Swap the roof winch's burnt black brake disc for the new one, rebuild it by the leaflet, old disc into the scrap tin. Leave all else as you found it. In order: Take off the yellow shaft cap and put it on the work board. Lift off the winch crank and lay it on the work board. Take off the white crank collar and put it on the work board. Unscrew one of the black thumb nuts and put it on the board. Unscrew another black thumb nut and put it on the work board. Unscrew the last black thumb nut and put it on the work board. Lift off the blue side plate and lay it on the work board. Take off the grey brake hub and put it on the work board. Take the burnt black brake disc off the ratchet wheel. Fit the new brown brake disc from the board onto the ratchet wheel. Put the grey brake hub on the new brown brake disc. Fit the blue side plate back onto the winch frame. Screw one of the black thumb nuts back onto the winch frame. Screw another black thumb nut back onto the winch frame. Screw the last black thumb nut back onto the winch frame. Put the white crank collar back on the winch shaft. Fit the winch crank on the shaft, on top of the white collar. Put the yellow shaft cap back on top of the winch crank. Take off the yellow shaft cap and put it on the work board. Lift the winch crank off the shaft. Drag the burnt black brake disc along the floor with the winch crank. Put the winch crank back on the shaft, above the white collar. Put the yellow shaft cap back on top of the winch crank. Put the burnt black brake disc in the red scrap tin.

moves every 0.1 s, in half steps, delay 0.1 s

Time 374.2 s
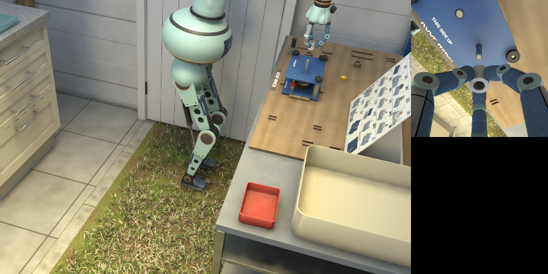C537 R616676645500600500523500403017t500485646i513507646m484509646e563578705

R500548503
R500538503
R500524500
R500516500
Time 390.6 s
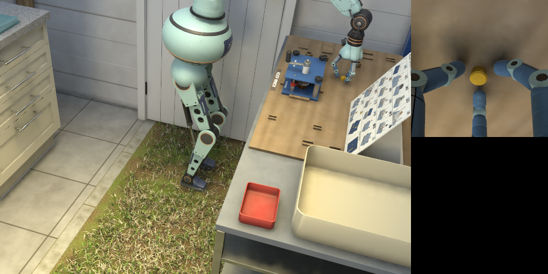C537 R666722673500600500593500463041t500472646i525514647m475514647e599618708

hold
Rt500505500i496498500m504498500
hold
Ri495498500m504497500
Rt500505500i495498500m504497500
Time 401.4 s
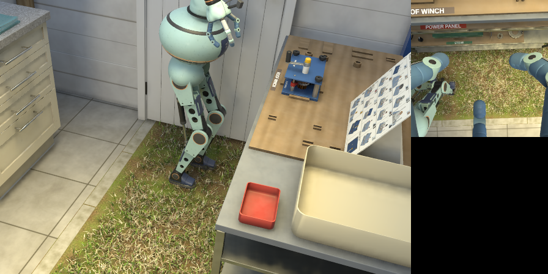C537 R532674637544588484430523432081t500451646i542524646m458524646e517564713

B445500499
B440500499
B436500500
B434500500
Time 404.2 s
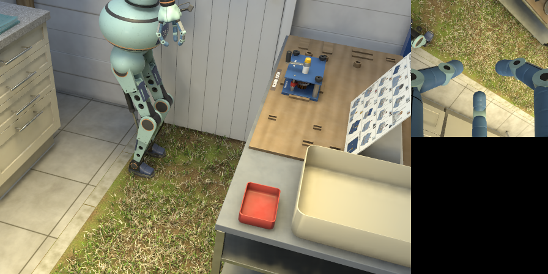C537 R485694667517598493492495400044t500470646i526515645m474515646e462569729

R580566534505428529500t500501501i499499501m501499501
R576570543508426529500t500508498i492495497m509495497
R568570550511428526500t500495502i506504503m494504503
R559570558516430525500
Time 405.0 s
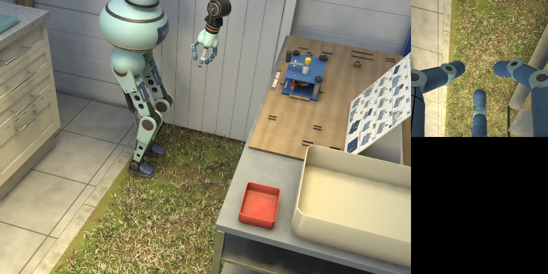C537 R513724689476597506582524448041t500471646i524514647m476514647e496592721

R522568583526446515500
R518564582527448514500
R517564583530450513500
R518564582531452512500
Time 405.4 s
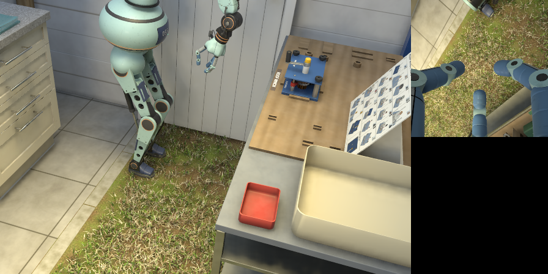C537 R517737704462592511591539486041t500471646i525514647m476514647e510605725

R518566585533452513500
R519564583536454512500
R518566585539454512500
R516564581538456509500
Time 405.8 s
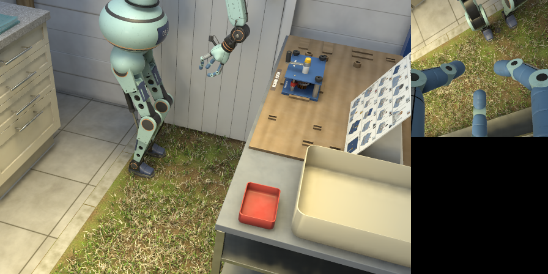C537 R521751723448584515583547530041t500471646i525514647m476514647e523622732

R516560578538462509500
R512548563532470507500
R509536545522478504500
R504518521512490501500
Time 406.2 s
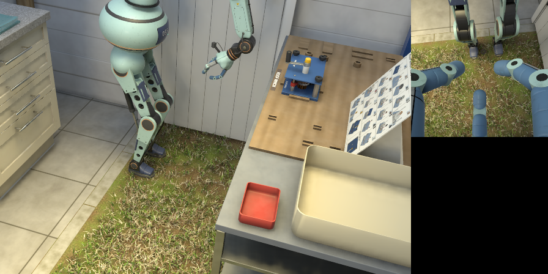C537 R524765741435573519562538568041t500471646i525514647m476514647e531640741

hold
R500500500
hold
hold
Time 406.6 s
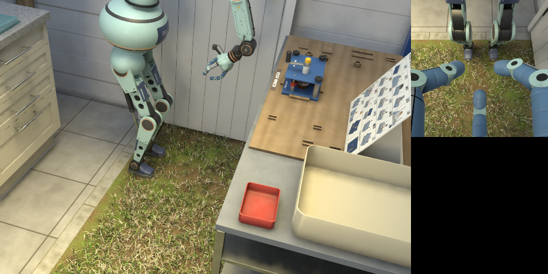C537 R525768744433572520559535573041t500471646i525514647m476514647e532644743

hold
R502480484498500496500
R504460468497500490500
R508438450497500485500
R509424439495500484500
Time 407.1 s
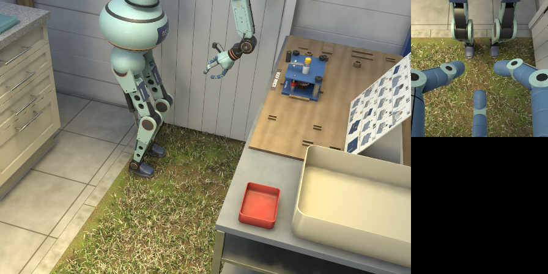C537 R525763741436574519560534572041t500471646i525514647m476514647e531638741

R510414432495500481500
R509410429495500481500
R509412429493500482500
R509412429493500482500
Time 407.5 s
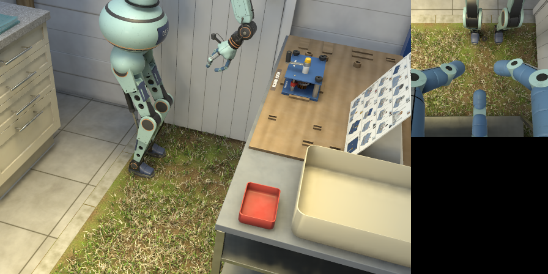C537 R528746727447583516565527571041t500471646i525514647m476514647e523617735

R510412432495500481500
R511412430495500481500
R509412429492500481500
R509414429493500482500
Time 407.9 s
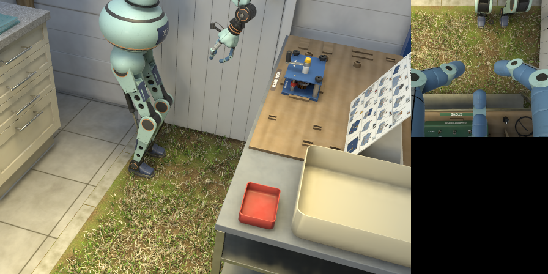C537 R530729713459590513568521570041t500471646i525514647m476514647e511600731

R511414430495498481500
R511412430495498481500
R510414432493500482500
R509414429493500480500
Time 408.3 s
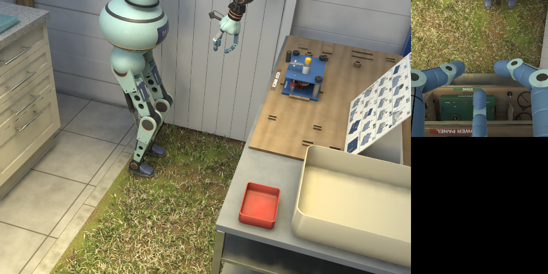C537 R533707695475596508571513570041t500471646i525514647m476514647e499588730

R511414430493500480500
R511414430495500481500
R508418433493500482500
R508424438493500482500
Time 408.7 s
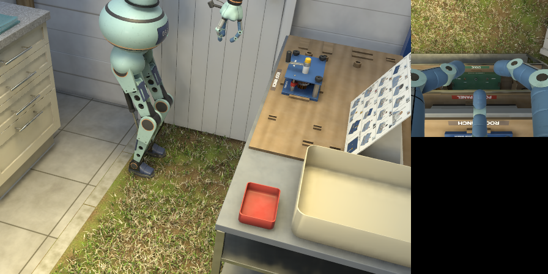C537 R536688680489599504572505569041t500471646i525514647m476514647e490581730

R507442452495500486500
R504462468499500492500
R503480482498500496500
hold
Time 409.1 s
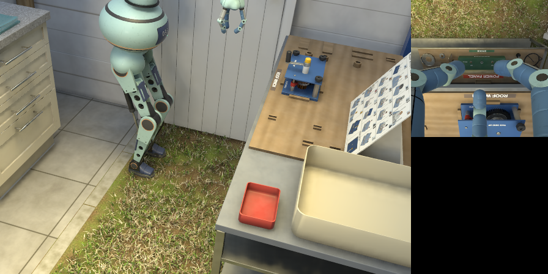C537 R537675669500600501572500569041t500471646i525514647m476514647e485578729

hold
hold
B501500500
B506500500
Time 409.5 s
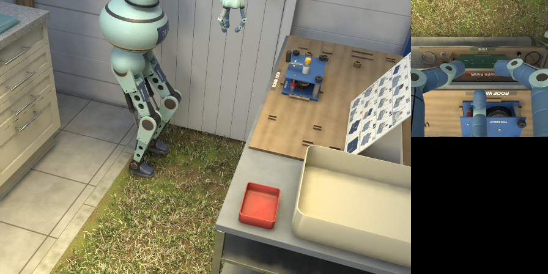C537 R537674668500600500572500569041t500471646i525514647m476514647e485578729

B516500500
B527500500
B538500500
B547500500
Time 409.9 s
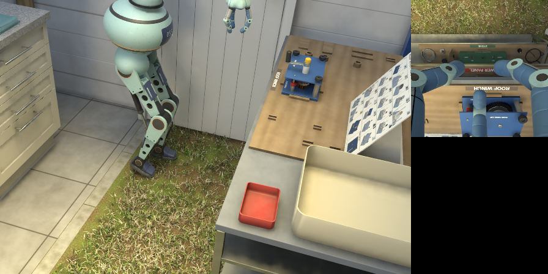C537 R545674666500600500572500569041t500471646i525514647m476514647e491578727

B555500500
B560499500
B565499500
B566500500
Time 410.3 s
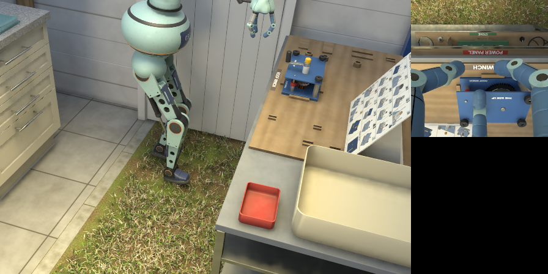C537 R568674659500600500572500569041t500471646i525514647m476514647e513578721

B566500500
B564500500
B560500500
B553500500
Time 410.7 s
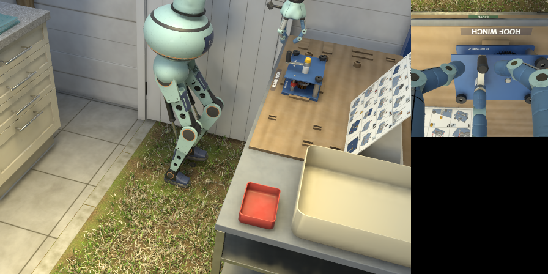C537 R593675652500600500572500569041t500471646i525514647m476514647e540578712

B546499500
B537499500
B526500500
B516500500
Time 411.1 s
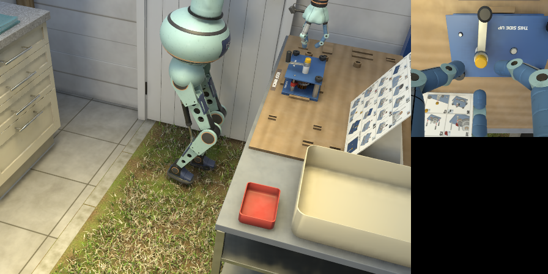C537 R614675645500600500572500569041t500471646i525514647m476514647e560578706

hold
hold
hold
hold
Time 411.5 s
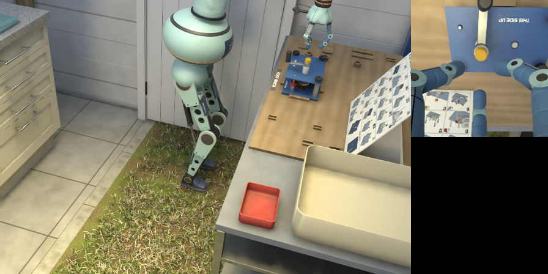C537 R616674644500600500572500569041t500471646i525514647m476514647e564578705

hold
hold
hold
hold
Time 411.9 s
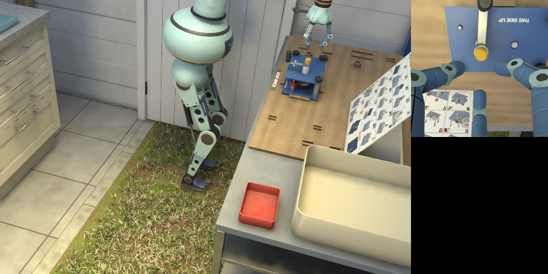C537 R616674644500600500572500569041t500471646i525514647m476514647e563578705

R499522502
R498546503
R499562504
R498564506
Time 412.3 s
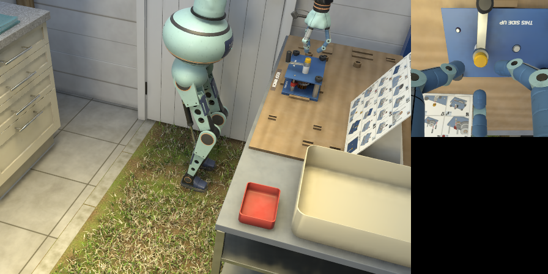C537 R616681645500600500572500569041t500471646i525514647m476514647e564579704

R498550503
R499534502
R499516502
hold
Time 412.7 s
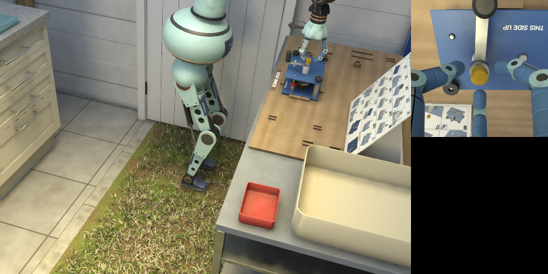C537 R615691645500600500572500569041t500471646i525514647m476514647e567582701

hold
R500500500t500504500i495498500m505497500
hold
Rt500504500i495498500m505497500
Rt500504501i495497500m505497500
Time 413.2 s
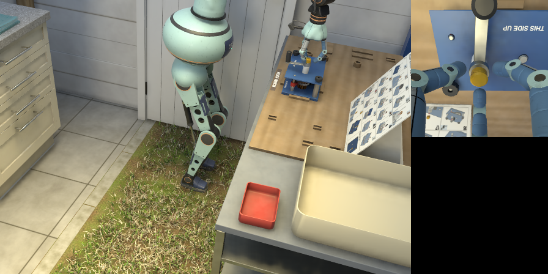C537 R615691645500600500572500569037t500473646i523513647m477513647e567582701

Rt500504501i496497500m505497500
Rt500505500i496497500m505497500
Rt500506500i495497500m505497500
Rt500506500i495497500m505497500
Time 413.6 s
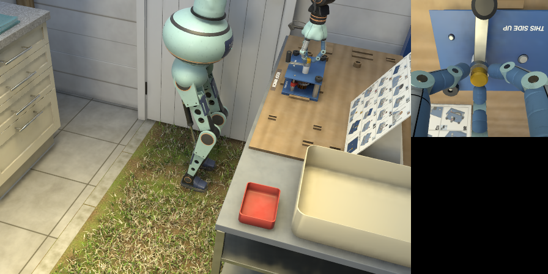C537 R615691645500600500572500569024t500479647i517510647m484510647e567582701

Rt500505500i495497500m501499499
Rt500506497i493496496m508495495
Rt500516491i480489487m521487486
Rt500520488i476486482m526484482
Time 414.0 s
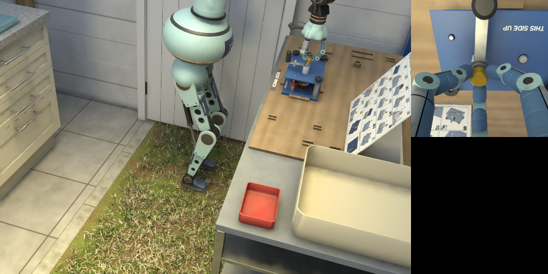C537 R615691645500600500572500569018t500483647i514508647m485509647e567582701

Rt500519489m525485483
Rt500518490i477486484
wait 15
Rm524487484
hold
hold
hold
hold
hold
hold
hold
R500492500
R500488500
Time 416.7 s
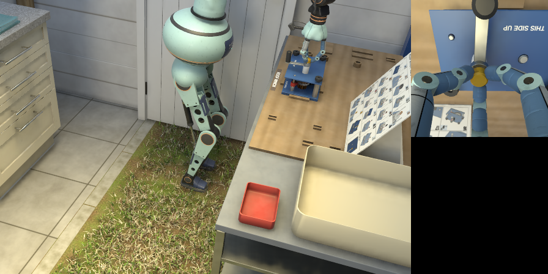C537 R615691645500600500572500569016t500484646i513508646m487508646e567582701

R500486500t500520489i476485483m526486483
R499482502t500522487i473483479m528484479
Rt500524485i470481475m531482476
Rt500525484i469482474m532481474
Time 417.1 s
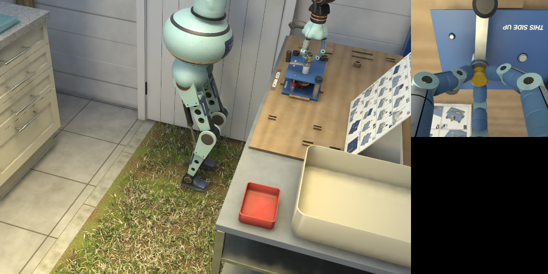C537 R616689645500600500572500569015t500484646i513508646m488508646e567582702

Rt500520488i474485481m525484481
R501502498t500518490i477487484m522486484
R503498500t500516491i479487486m521487486
R508480506t500514493i482489489m518489489
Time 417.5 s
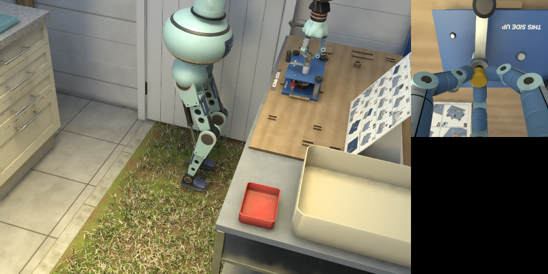C537 R615688645500600500572500569015t500484646i513508646m488508646e566581702

R522466514t500513494i484490490m516490490
R557480531t500512495i486491492m514491492
R587506547t500511495i486492492m513492492
R601526555i487493493m512493493
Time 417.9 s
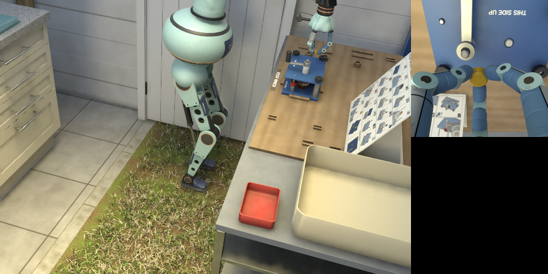C537 R621684649500600500572500569016t500483646i514508646m488507646e568581704

R601534555m513493493
R600540554t500513494i486491492m514492492
R600542554t500514493i485490491m515491491
R597554554i484490490m516491491
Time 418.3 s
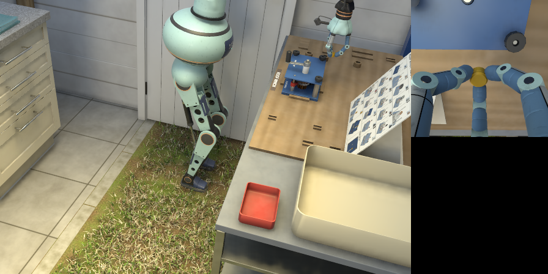C537 R646692662499600500572501569016t500483646i514508646m487507646e580590707

R589566548
R571578539m515491491
R554588529
R529586515
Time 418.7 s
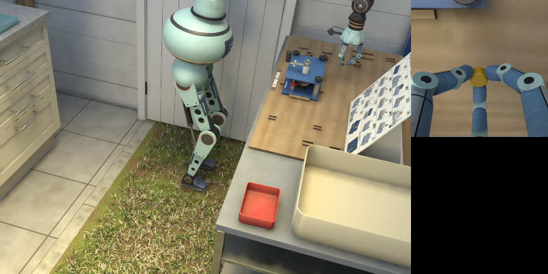C537 R663707672499600500572500569015t500483646i513508646m488507646e594604709

R509578505i485490491
R500556500
R498536499t500511495i488491493m512492494
R498516499t500509496i490493494m510494495
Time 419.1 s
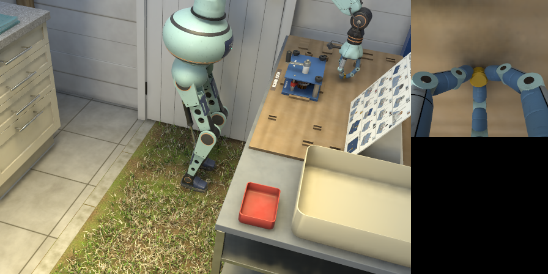C537 R666721674500600500572500569015t500483646i514508646m488507646e599615708

R498506499
hold
Ri490492494
Rt500507497i492494496m508495496
Rt500502499i497498499m503498499
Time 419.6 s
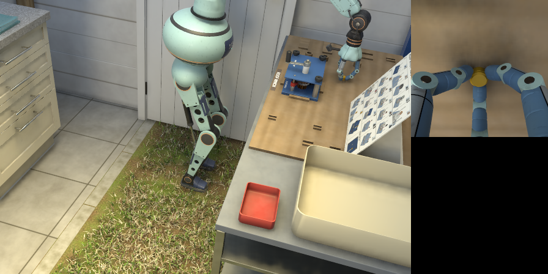C537 R666723674500600500572500569016t500483646i514508646m487508646e599616708

Rt500499500i501501500m499501500
Rt500497500i502502500m497502500
Rt500495500i504503500m496503500
Rt500491500i508505500m490505500
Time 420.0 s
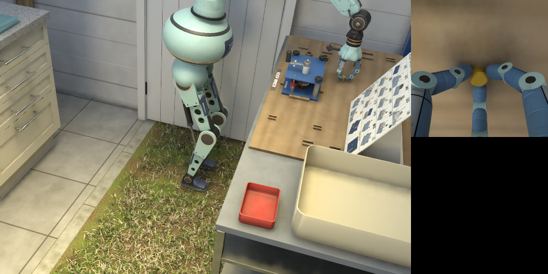C537 R666723674500600500572500569020t500481647i516509647m486509647e599616708

Rt500494500i507504500m492504500
Ri504502500
Rm498501500
hold
